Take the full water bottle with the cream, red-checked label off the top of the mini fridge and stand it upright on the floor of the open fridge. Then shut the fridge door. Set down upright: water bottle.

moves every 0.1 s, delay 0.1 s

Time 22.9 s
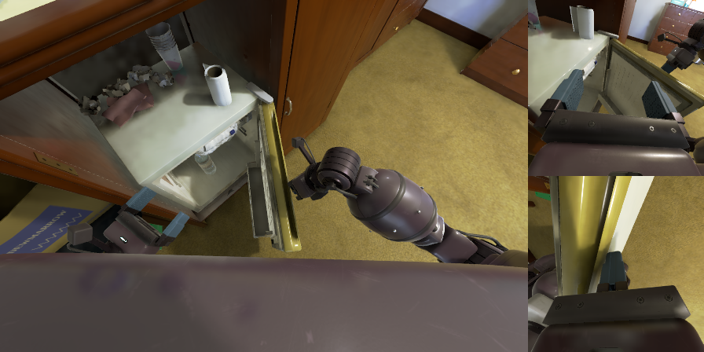C569 R517628287466594508578523558000e604605240 L446601273555506584584499445094e350552220

R445500495499501500500 L500500500
R445500499
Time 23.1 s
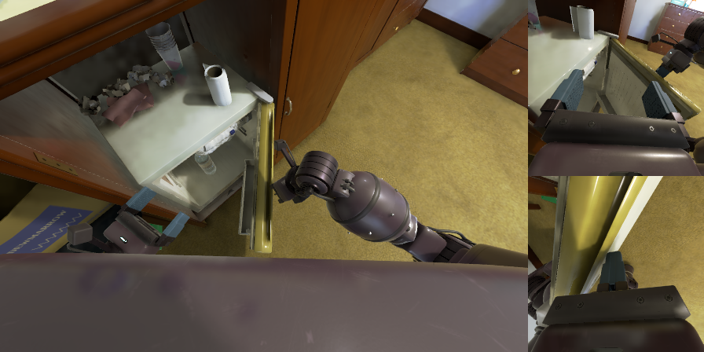C569 R508628286466594507578523558000e599607241 L446601273555506584584499445094e350552220

R446499503500501500500e453509523
R449499507500501501500e460502531
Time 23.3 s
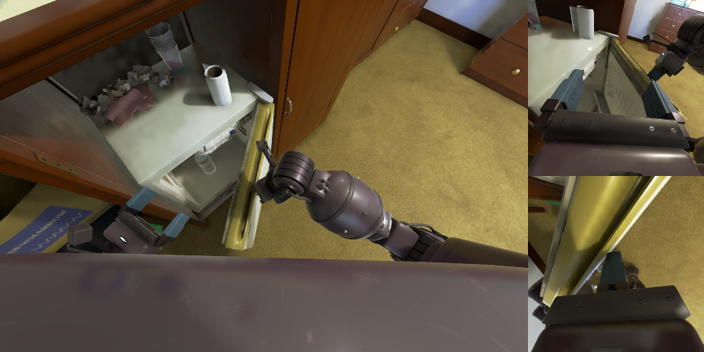C569 R497628286467594507579523557000e588610245 L446601273555506584584499445094e350552220

R453499510e468495539
R458500512499501500500e470493536
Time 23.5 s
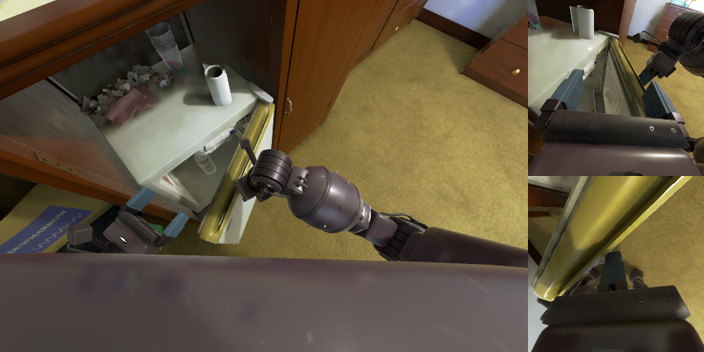C569 R484628289467594508579524557000e577610255 L446601273555506584584499445094e350552220

R463499513
R467499513e473493523
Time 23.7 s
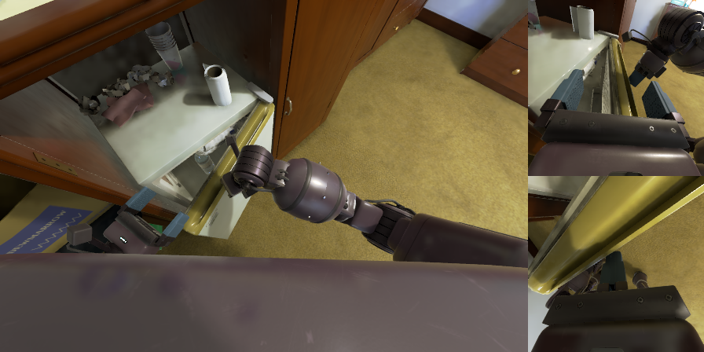C569 R478628291467594507579524556000e574609259 L446601273555506584584499445094e350552220

R472500513500501501500e480490525
R476500513e483490522
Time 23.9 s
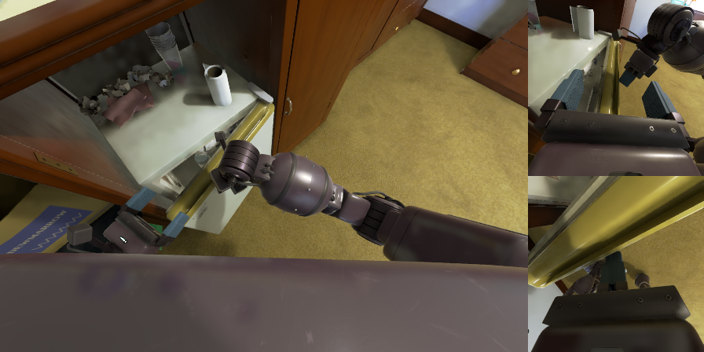C569 R472628293467594507580524556000e567608264 L446601273555506584584499445094e350552220

R480500511e483494513
R483499510
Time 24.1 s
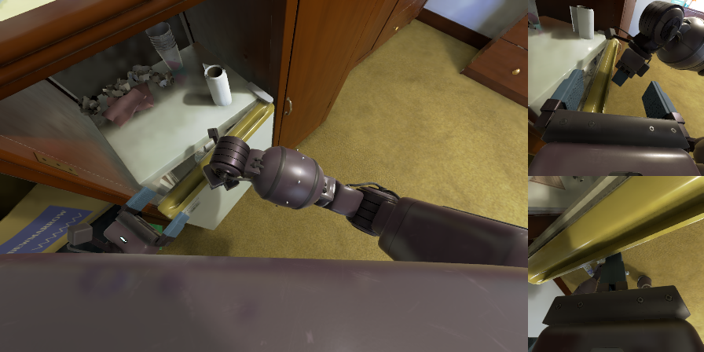C569 R467628296467594507580524555000e564606269 L446601273555506584584499445094e350552220

R488499508
R491499506
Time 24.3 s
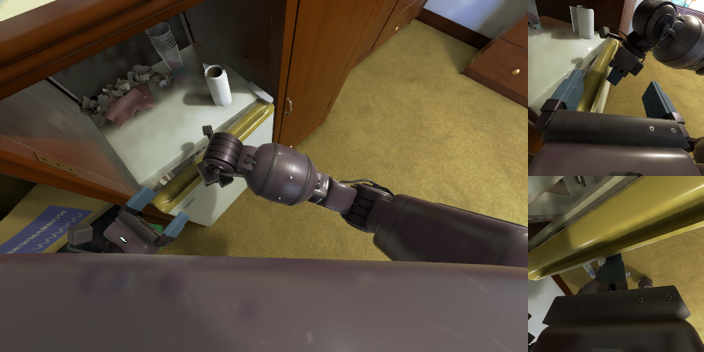C569 R464628298467594507580524555000e560605270 L446601273555506584584499445094e350552220

R495500503
hold
